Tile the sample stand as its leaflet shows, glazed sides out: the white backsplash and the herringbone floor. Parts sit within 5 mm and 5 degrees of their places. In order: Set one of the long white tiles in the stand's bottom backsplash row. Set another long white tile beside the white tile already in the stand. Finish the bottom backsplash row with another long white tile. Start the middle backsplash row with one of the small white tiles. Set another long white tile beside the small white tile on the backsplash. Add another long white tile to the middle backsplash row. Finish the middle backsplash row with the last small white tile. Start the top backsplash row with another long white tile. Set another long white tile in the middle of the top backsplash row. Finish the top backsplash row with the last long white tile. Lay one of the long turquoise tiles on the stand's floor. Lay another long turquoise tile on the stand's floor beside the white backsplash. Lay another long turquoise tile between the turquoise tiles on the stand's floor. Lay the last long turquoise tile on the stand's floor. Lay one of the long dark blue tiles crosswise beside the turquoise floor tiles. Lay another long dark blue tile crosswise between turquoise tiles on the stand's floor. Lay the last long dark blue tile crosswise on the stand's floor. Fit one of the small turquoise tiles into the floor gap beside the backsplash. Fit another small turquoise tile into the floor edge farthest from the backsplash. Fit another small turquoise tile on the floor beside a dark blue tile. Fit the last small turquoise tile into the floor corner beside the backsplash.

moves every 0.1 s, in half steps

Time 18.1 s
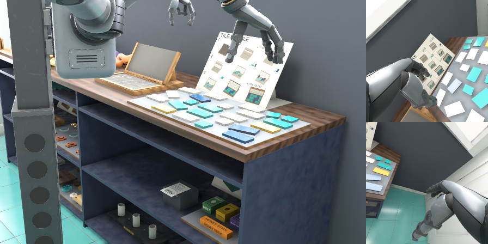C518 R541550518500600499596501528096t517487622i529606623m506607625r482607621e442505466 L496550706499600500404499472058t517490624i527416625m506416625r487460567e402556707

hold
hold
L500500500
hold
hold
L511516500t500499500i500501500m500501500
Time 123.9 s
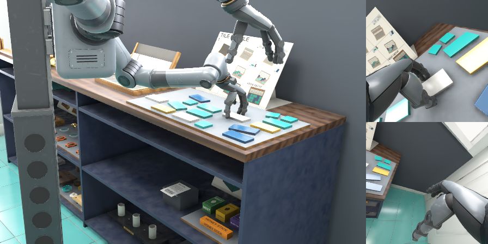C518 R541550517500600499596501528096t517487622i529606623m506607625r482607621e442505466 L549626640499600500425499434057t517490624i527417625m506417625r487460567e448594659

hold
Lm500499500
Lt500497500i500502500m500503500
Lt500491500i499508500m500508500
Lt500488500i499511500m500512500
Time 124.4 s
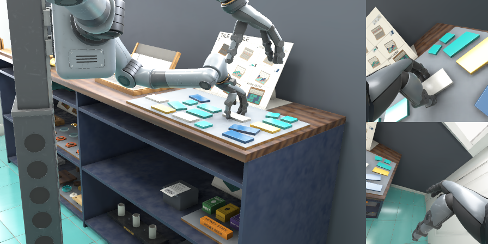C518 R541550517500600499596501528096t517487622i529606623m506607625r482607621e442505466 L549627641500600500425500434049t516486624i527419625m506422625r487460567e448594659

Lt500501500i499512500m500512500
Lt501500500i500504500m500501500
L496506498t501494499i500499499m500501499r500500499
Lt501487499i500499499m500501499r500500497
Lt500486499i500502500m500503499
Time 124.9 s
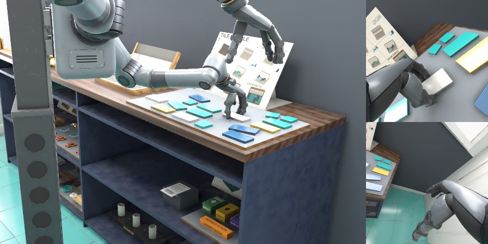C518 R541550517500600499596501528096t517487622i529606623m506607625r482607621e442505466 L549627640500600500424500434046t517486624i526423625m506423624r487460565e448594659

Li500503500m500505499r500500497
Li500505500m500506499r500500497
Li500505499r500500497
Lr500500497
L500506500500500500500
Lr500499497
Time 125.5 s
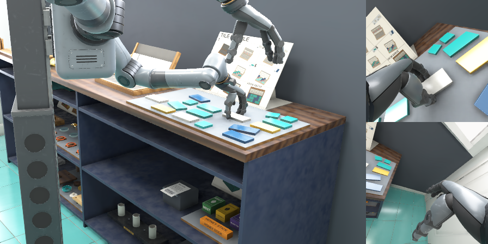C518 R541550517500600499596501528096t517487622i529606623m506607625r482607621e442505466 L549627641500600500425500434046t517485624i526423625m506423625r487460560e448594659

hold
hold
L499484502r500499499
L494462508
L480446533502508496500
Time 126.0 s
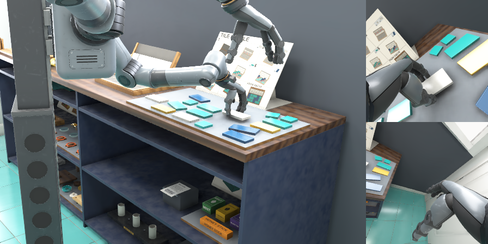C518 R541550517500600499596501528096t517487622i529606623m506607625r482607621e442505466 L549623641499600500425500434046t516485624i526423625m506423625r487458557e448594660

L461446559505516493500
L451456573507524488500
L449470578509530484500e413494575
L449480578511530483500e402486575
L449480578509530482500
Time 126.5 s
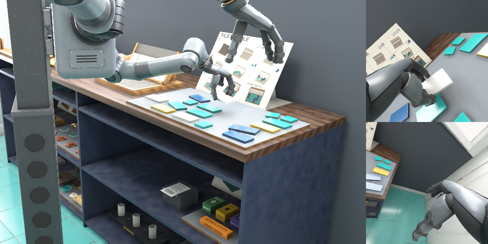C518 R541550517500600499596501528096t517487622i529606623m506607625r482607621e442505466 L537613660512599506412513453046t516485624i526423625m506423625r487458557e428593677

L445478586508528480500
L442478589509526478500
L440478590507522477500
L440478590505520476500
L440476590506514474500e389442517
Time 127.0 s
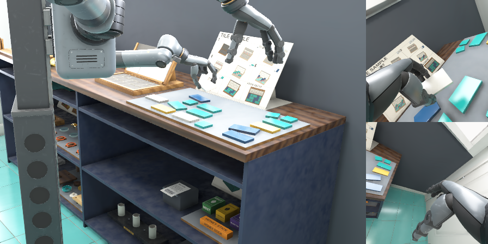C518 R541550517500600499596501528096t517487622i529606623m506607625r482607621e442505466 L522607684533594508409534477046t516485624i526423625m506423625r487458557e396582690

L441476591506510474500e402446503
L441478591505506476500e414458489
L441480591505500476500e427470479
L441480591505496476500e439484471
L442480589505492476500e450496464
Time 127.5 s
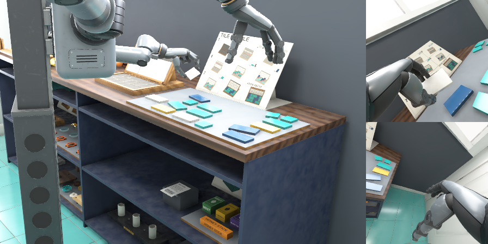C518 R541550517500600499596501528096t517487622i529606623m506607625r482607621e442505466 L508601707552585510417553483046t516485624i526423624m506423625r487458557e373571687

L442480589505488476500
L442480589506484474500
L442480589508478475500
L443482587509474478500
L447482582508472480500
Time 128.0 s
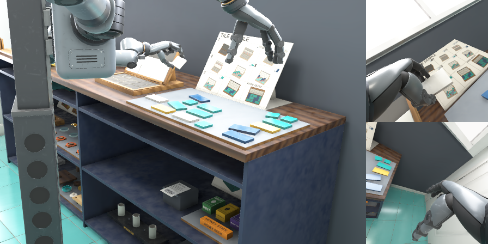C518 R541550517500600499596501528096t517487622i529606623m506607625r482607621e442505466 L492595732568570524434572476046t516485624i526423624m506423625r487458557e366578673

L451482577510470480500
L453482574509468482500
L455482572509468482500
L457486578510472487500
L460490581508476490500
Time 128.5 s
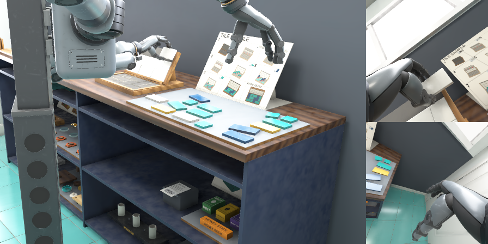C518 R541550517500600499596501528096t517487622i529606623m506607625r482607621e442505466 L478589756568554551457584467046t516485624i526423624m506423625r487458557e375592661

L480496570504486495500
L501506550501494498500
L506506526
L504502506
hold
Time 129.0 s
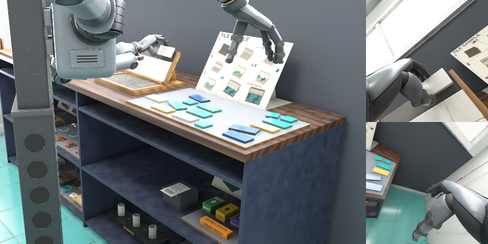C518 R541550517500600499596501528096t517487622i529606623m506607625r482607621e442505466 L476590768565551556461586466046t516485624i526423624m506423625r487458557e381594665

L501498498
hold
hold
hold
hold
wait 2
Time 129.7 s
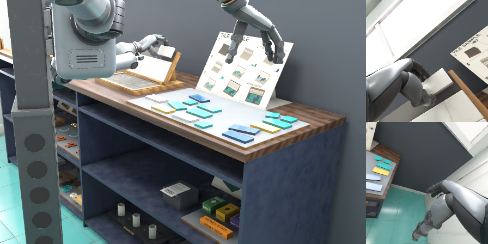C518 R541550517500600499596501528096t517487622i529606623m506607625r482607621e442505466 L476590768565551556461586466046t516485624i526423624m506423625r487458557e381594665

L508502501501496503500
L516504504500494504500
L517506505
L514506508t501491499i500503500m500505499r500499499
L508504506t500497500i500501500m500502500r500499500
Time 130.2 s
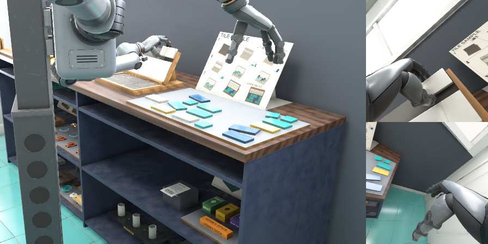C518 R541550517500600499596501528096t517487622i529606623m506607625r482607621e442505466 L479591769563552558461585465046t516485624i526423625m506423625r487458557e385596665

Lt500501500i500499500m500499500r500501500
Lt500501500i500499500m500499500r500501501
Lt500501500i500498500m500498500
Lt500502500i500497500m500497500
Lt500502500m500497500
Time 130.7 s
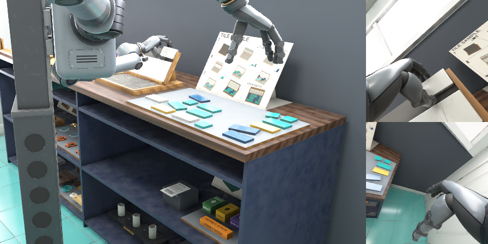C518 R541550517500600499596501528096t517487622i529606623m506607625r482607621e442505466 L479592769563552558461585465051t516489624i527421625m506421625r487458557e386596665

Li500498500
Lt501501500
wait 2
L502500494
L504500491
L505498487
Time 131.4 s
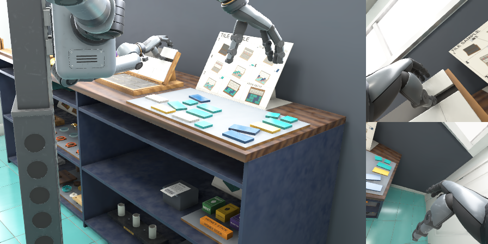C518 R541550517500600499596501528096t517487622i529606623m506607625r482607621e442505466 L480591769563552558461585466054t516490624i527419625m506419625r487458557e386596664

L505498487
L501496487
L495492485
L486486477
L479484466i500498500m500498500r500500502
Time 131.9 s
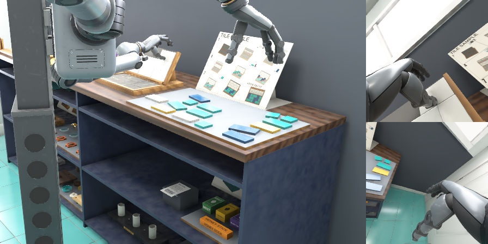C518 R541550517500600499596501528096t517487622i529606623m506607625r482607621e442505466 L479590764563552558461585466055t517491624i527419625m506419625r487458557e384597661

L493492439496504505500r500501505
L511506414493506512500t500499500r500501505
L527516403489510521500r500501505
L537520405485512526500r500501504
L539524406483514530500r500500503
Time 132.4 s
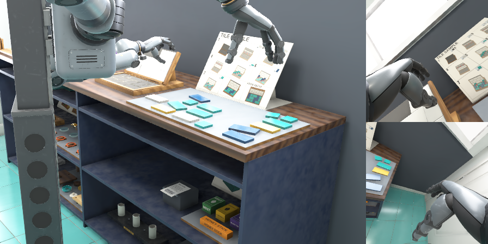C518 R541550517500600499596501528096t517487622i529606623m506607625r482607621e442505466 L483592742558565549447576462056t517490624i527417625m506417625r487460564e375594654

L539526406483514530500r500500502
L539526406482514527500
L539524404482514529500
L540524406483514530500
L540526406483514530500
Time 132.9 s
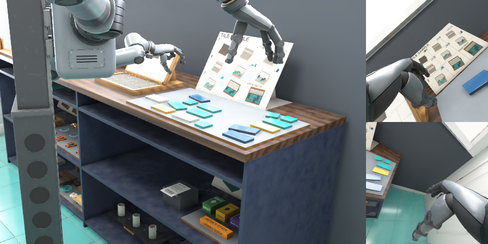C518 R541550517500600499596501528096t517487622i529606623m506607625r482607621e442505466 L491599717543584533426554460056t517490624i527417625m506417625r487460566e372590662

L541526404483514530500
L541526404482514529500
L541526404482514529500
L539526406484512528500
L539526404484512528500
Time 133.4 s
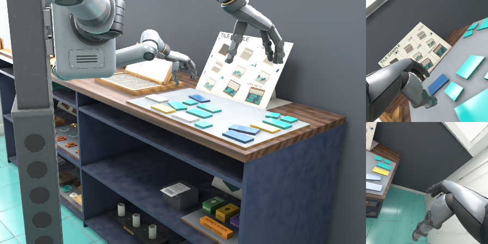C518 R541550517500600499596501528096t517487622i529606623m506607625r482607621e442505466 L502606691521597515410525464056t517490624i527417625m506417625r487460566e386592672

L541526404482514527500
L540528408485512526500
L536530413487508521500
L527530433491506511500
L516526461
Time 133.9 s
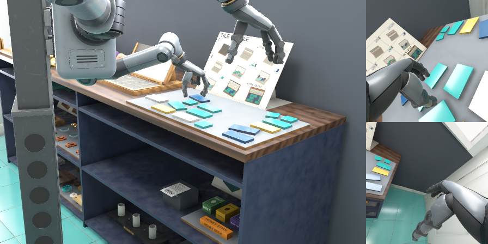C518 R541550517500600499596501528096t517487622i529606623m506607625r482607621e442505466 L511615666500600501404500471056t517490624i527417625m506417625r487460566e405597673

L505518483
hold
hold
hold
B500500501
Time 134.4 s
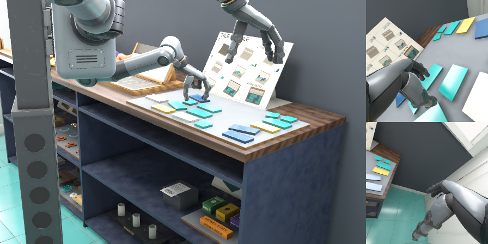C518 R541550517500600499596501528096t517487622i529606623m506607625r482607621e442505466 L512618662499600500404499471056t517490624i527417625m506417625r487460566e406598672

B500500509
B500500523
R501500503 B500500541
B500500555
L498500504 B500500565
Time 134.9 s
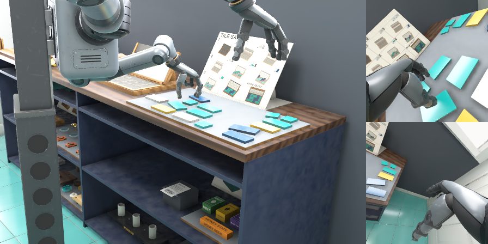C518 R547550531500600499592500538096t517487622i529606623m506607625r482607621e454505470 L503618672499600500408499462056t517490624i527417625m506417625r487460566e396598671

R500498504 L498500504 B500500569
B500500569
B500500565
B500500557
R499500497 B500500546
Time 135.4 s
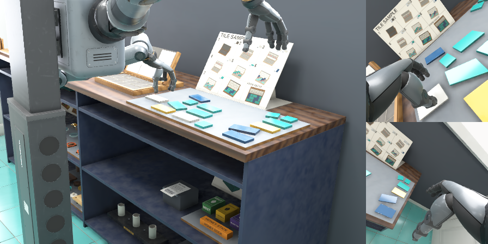C518 R555550564500600499581501558096t517487622i529606623m506607625r482607621e480505484 L480618691499600500419499442056t517490624i527417625m506417625r487460566e374597665

L501500498 B500500530
B500500513
R500500494 L503498497
hold
L501500498
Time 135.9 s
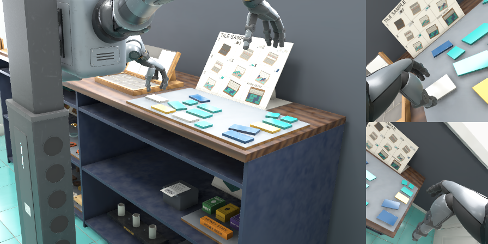C518 R555550574500600499577501564096t517487622i529606623m506607625r482607621e485505488 L471617696499600500424499435056t517490624i527417625m506417625r487460566e370598662

R499500502
hold
hold
hold
L496506500
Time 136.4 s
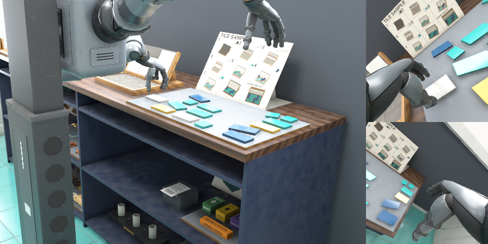C518 R555550574500600499577501564096t517487622i529606623m506607625r482607621e485505488 L471618696499600500423499436056t517490624i527417625m506417625r487460566e370598662

L493512501
L493516501
L497518501500498500500
L500514500
L500506500
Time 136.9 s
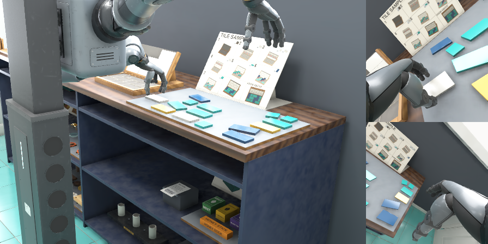C518 R555550574500600499577501564096t517487622i529606623m506607625r482607621e485505488 L470622696499600500424499435056t517490624i527417625m506417625r487460566e368598661

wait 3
L500502500
hold
L500500500
hold
hold
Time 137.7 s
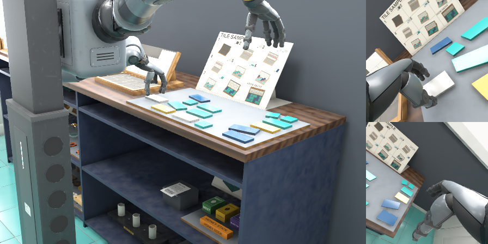C518 R555550574500600499577501564096t517487622i529606623m506607625r482607621e485505488 L470622696499600500424499435056t517490624i527417625m506417625r487460566e368598661

L500510500
L502522501
L502528501
L500524500
L500514500
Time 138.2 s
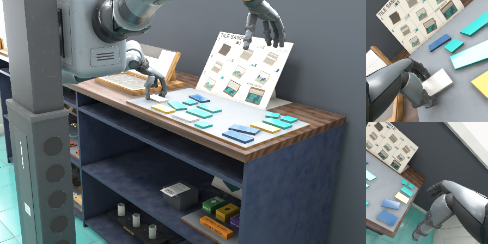C518 R555550574500600499577501564096t517487622i529606623m506607625r482607621e485505488 L470627696499600500424499435056t517490624i527417625m506417625r487460566e367598659

hold
Lt500498500i500503500m500503500
L500504500t500492500i499508500m500509500
Lt500489500i499512500m500512500
Lt500489500i499512500m500512500
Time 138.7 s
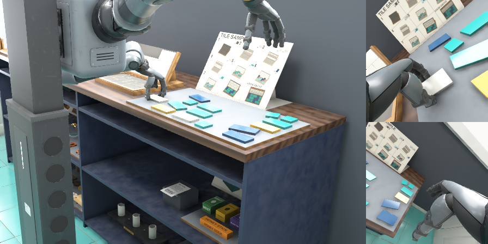C518 R555550574500600499577501564096t517487622i529606623m506607625r482607621e485505488 L471627696499600500424499435047t516487624i526424625m506424625r487460566e367598659

Lt501499500i500499500m500500499
Lt501495499i500500499m500501499r500500499
Lt501489499i500502499m500502499r500500497
Lt501489499i500504499m500504499
Lt501488499i500506500m500506499r500500497
Lr500500497
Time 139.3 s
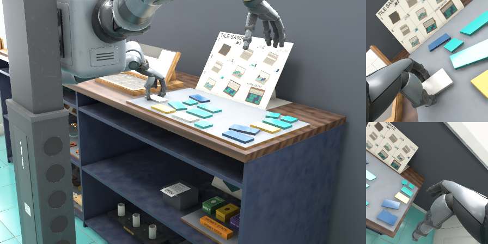C518 R555550574500600499577501564096t517487622i529606623m506607625r482607621e485505488 L471627696499600500424499435046t516487624i526424625m506424624r487460563e367598659

Lm500506499r500500497
Lr500500497
hold
L498504499499500502500r500499497
L499494502
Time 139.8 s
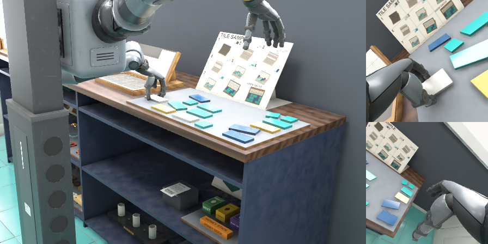C518 R555550574500600499577501564096t517487622i529606623m506607625r482607621e485505488 L470627696499600500424499435046t516487624i526424625m506425625r487459558e367598659

L499474502
L496450520503500497500r500499499
L490436550508500490500
L484440576514500482500
L479452589521500476500
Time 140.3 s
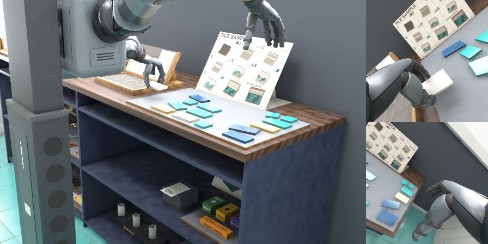C518 R555550574500600499577501564096t517487622i529606623m506607625r482607621e485505488 L469614709509599507425511435046t516487624i526424625m506425625r487458557e365596663

L478460597525500471500
L477462599525500471500
L478464597525500471500
L480466598525498471500
L479466599525498471500
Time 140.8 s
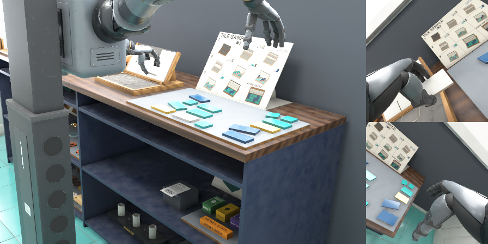C518 R555550574500600499577501564096t517487622i529606623m506607625r482607621e485505488 L464604736534589529432545442046t516487624i526424625m506425625r487458557e358593662

L479466599527500470500
L478468597527500470500
L480468598525498471500
L479466599525498471500
L481466600525500471500
